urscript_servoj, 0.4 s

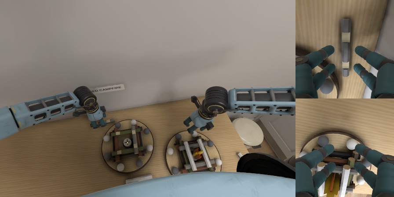R joints 81 77 -116 133 -117 66 -35, 305 -268 883, 0 1 -100, 12 -99 -1, 34, tips 19 -25 131, 19 25 131, -19 25 131, -19 -25 131. L joints 66 37 -101 87 -110 65 59, 458 170 804, 0 0 -100, 100 4 0, 34, tips 18 25 131, 19 -25 131, -19 -25 131, -19 25 131. Torso joints 776. Base. Camera 123 -15 1463, 54 -11 -84, -19 -98 0
servoj([1.4085, 1.3499, -2.0313, 2.3211, -2.0457, 1.1538, -0.6124]) # right
rq_move(177) # right
set_thumb([0.019, -0.025, 0.131]) # right
set_index([0.019, 0.025, 0.131]) # right
set_middle([-0.019, 0.025, 0.131]) # right
set_ring([-0.019, -0.025, 0.131]) # right
servoj([1.1586, 0.6523, -1.7661, 1.5265, -1.9149, 1.1265, 1.0301]) # left
rq_move(178) # left
set_thumb([0.018, 0.025, 0.131]) # left
set_index([0.019, -0.025, 0.131]) # left
set_middle([-0.019, -0.025, 0.131]) # left
set_ring([-0.019, 0.025, 0.131]) # left
set_torso([0.776])
set_base([0.000, 0.000, 0.0000])

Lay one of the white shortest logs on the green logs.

servoj([1.3560, 1.8097, -2.0727, 2.3586, -2.0872, 1.0532, -1.0759]) # right
set_index([0.019, 0.026, 0.131]) # right
set_middle([-0.019, 0.026, 0.131]) # right
set_ring([-0.019, -0.026, 0.131]) # right
servoj([1.1596, 0.6519, -1.7658, 1.5272, -1.9148, 1.1279, 1.0312]) # left
set_base([0.000, 0.000, 0.0001])
